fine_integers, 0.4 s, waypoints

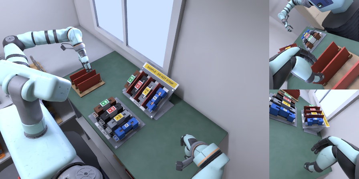R 459 -365 152, 0 0 -100, 67 74 0, 37, tips 12 14 104, 18 64 105, 3 65 105. L 441 330 118, 1 -1 -100, 9 100 -1, 38, tips 13 -14 104, 18 -64 105, 3 -64 105. Base. Camera 145 -424 803, 44 49 -76, 74 -67 0
45886,-36468,15199,-11270,-29288,32,3715,1237,1450,10427,1798,6386,10509,314,6463,10496,44131,33030,11833,1418,31331,-100,3766,1253,-1409,10418,1771,-6440,10534,343,-6430,10524,0,0,0

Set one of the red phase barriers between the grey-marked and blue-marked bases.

45903,-36492,15185,-11271,-29287,24,3701,1245,1408,10430,1801,6381,10511,312,6457,10516,44208,33359,10845,97,31430,-91,3756,1265,-1419,10420,1774,-6502,10532,347,-6512,10504,20,-1,-1
